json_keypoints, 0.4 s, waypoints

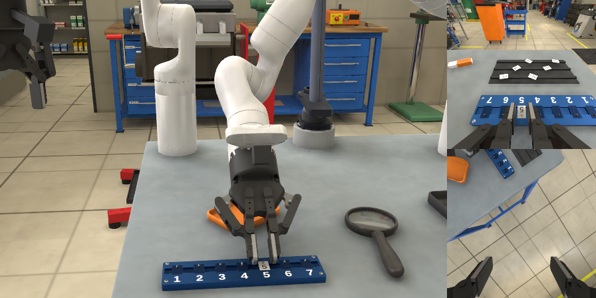R 471 -500 220, 12 4 -99, 88 -47 9, 85. L 516 -149 33, 81 9 -57, 12 -99 0, 19. Camera 1065 -184 385, -93 -3 -35, -4 100 0
{"right": {"points": [456.0, -505.0, 338.9, 424.4, -475.6, 215.1, 516.9, -525.0, 224.6]}, "left": {"points": [418.0, -160.1, 101.4, 517.9, -168.0, 32.6, 513.3, -129.4, 32.5]}}

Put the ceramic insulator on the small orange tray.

{"left": {"points": [418.2, -160.0, 100.8, 517.8, -165.5, 32.0, 513.8, -131.8, 31.9]}}
